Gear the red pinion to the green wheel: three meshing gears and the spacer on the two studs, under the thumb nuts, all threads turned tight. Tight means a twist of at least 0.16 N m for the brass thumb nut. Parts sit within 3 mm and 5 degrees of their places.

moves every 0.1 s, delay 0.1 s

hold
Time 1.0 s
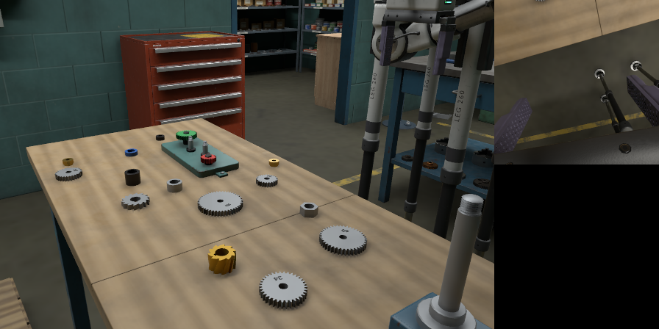C522 R578534445499600500449500586110e659496483

Re499506496
Re500516491
Re499522488
Re498518490
hold
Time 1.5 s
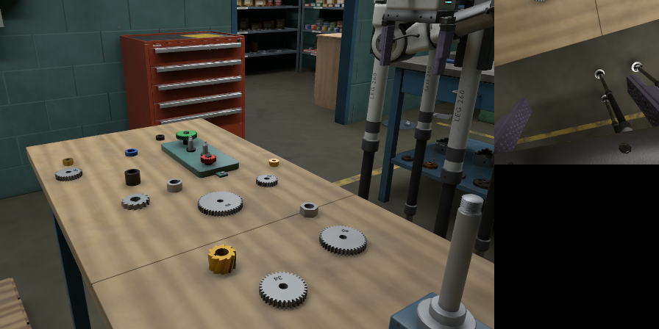C522 R578534445499600500449500586110e658502479

hold
hold
B502503501
B508510504
B515519507
B521527510
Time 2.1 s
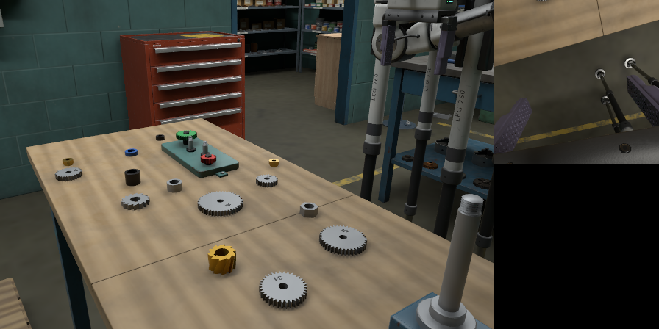C522 R578534444499600499449500586110e658504476

B523531511
B522529510
B517523508
B510513505
hold
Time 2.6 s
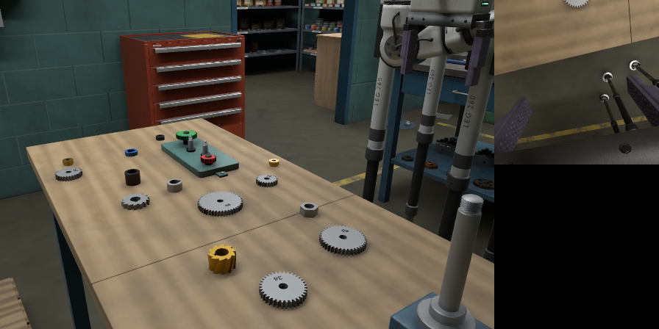C522 R581534421499600500446500584110e660504458

hold
hold
hold
hold
hold
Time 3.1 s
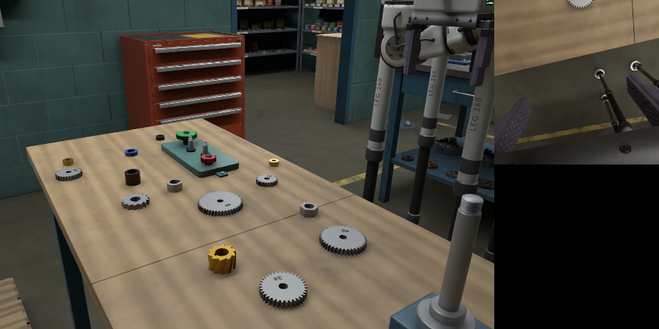C522 R582534420499600500446500584110e660504457

hold
R494502505500506500500e499493502
R487504512500511500500e496487503
R478506521500513500500e492490498
R470508527500513500500e487496491
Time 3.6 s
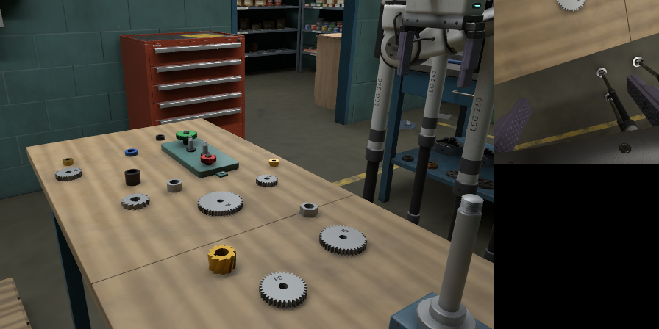C522 R578535424499600500455500589110e660501458

R462510534500513500500e480497486
R457511539500513500460e474497483
R455511541500513500460e468496481
R454512541500513500460e463495480
R454512541501513500500e459494481
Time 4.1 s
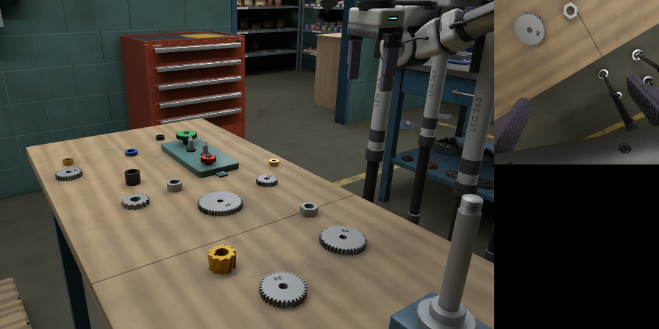C522 R556541444500600499478501598110e647498450

R455512541501514501460e455495483
R455512541500514501460e449508478
R455512541500513501466e442513479
R454512541500513500500e440506486
R454512540500513500500e439499494
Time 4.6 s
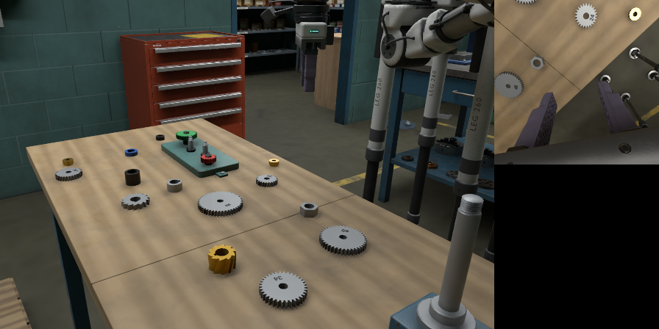C522 R531548467500600500504500600043e620499439

R454511541500513501500e439498499
R455512541501513501500e438500504
R455512541501513500500e439502508
R455512541500513500500e438503513
R454512541500513501500e440505517
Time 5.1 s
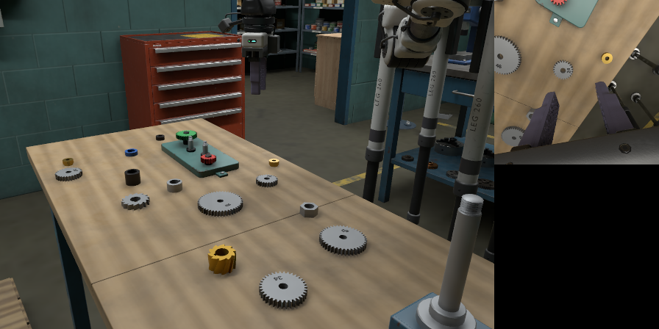C522 R507554490501600500528500596043e586499440

R454512540500513501500e443507520
R455512540500513501500e444509525
R455512541500513500500e446510529
R454512541500513500500e449511532
R454512540500513501500e452513535
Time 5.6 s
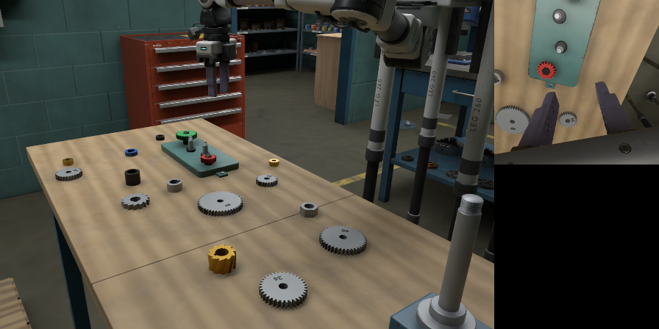C522 R485560511501600500549500587043e554503453

R454512540500513501500e456512539
R454512540500514501500e459512543
R454513540500514501500e461514547
R454515539500512500500e465517550
R456519538500508500500e469521552
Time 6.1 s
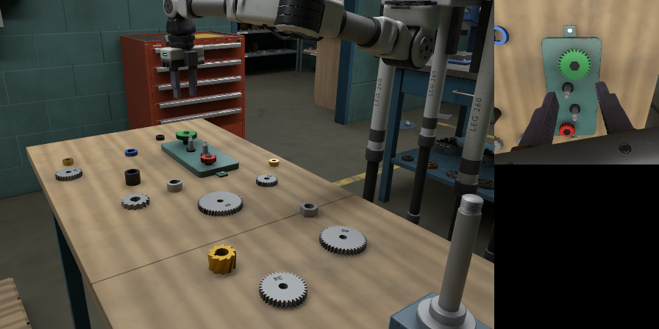C522 R458567536501600500571500570043e530510476

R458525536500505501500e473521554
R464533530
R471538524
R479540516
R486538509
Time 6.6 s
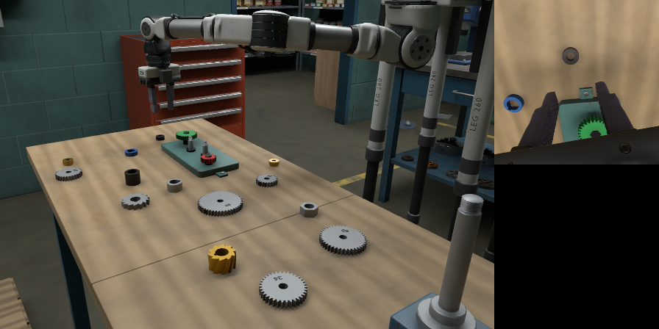C522 R439584554501600500576500565043e516522504

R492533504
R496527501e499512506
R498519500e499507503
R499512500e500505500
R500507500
